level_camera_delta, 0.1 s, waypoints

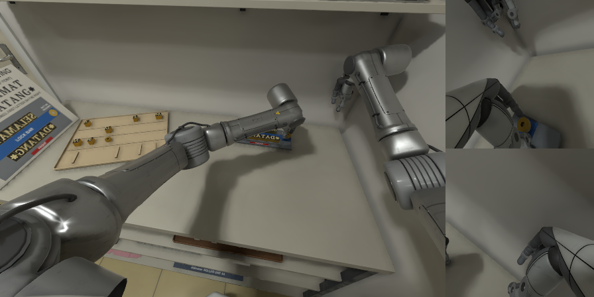R 443 404 641, 0 100 0, 9 0 100, 21, tips 14 25 134, 16 77 135, 7 47 80, -11 43 71. L 278 526 610, 0 100 0, -72 0 -69, 19, tips 15 -26 134, 16 -75 136, 7 -48 75, -11 -44 70. Base. Head 18 45. Camera 1370, 0 71 70, 100 0 0

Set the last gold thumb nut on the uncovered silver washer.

R500500500500502499501t500499500i500500500m500500500r500500499 L500497500500498500499t500500500i500501500m500500502r500500501 B500500500 E502500
